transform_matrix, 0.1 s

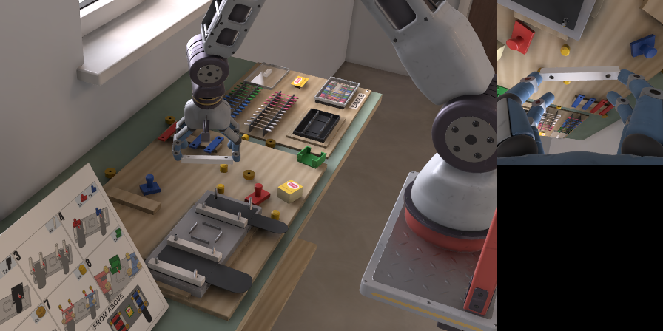R 777 -100 109, 10 -26 -96, 90 43 -2, 106, tips 18 -61 147, 18 61 146, -18 50 148, -18 -50 148. Camera 245 1003 899, 30 -77 -56, -91 -40 6
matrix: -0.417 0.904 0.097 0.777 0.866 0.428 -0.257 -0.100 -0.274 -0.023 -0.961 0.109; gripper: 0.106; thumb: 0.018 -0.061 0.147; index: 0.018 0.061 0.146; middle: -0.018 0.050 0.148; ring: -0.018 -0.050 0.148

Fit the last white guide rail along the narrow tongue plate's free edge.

matrix: -0.168 0.985 0.032 0.725 0.932 0.170 -0.320 -0.076 -0.321 -0.024 -0.947 0.105; gripper: 0.091; thumb: 0.018 -0.056 0.147; index: 0.018 0.054 0.147; middle: -0.018 0.053 0.147; ring: -0.018 -0.054 0.147
